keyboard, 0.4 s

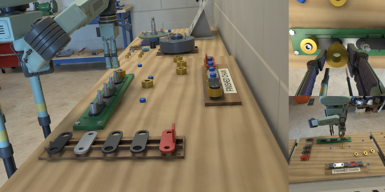R -143 274 1195, 0 100 0, -14 0 -99, 42. Base. Camera 380, -3 33 94, 100 9 0

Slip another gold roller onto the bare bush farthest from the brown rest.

> d1 f29 x11
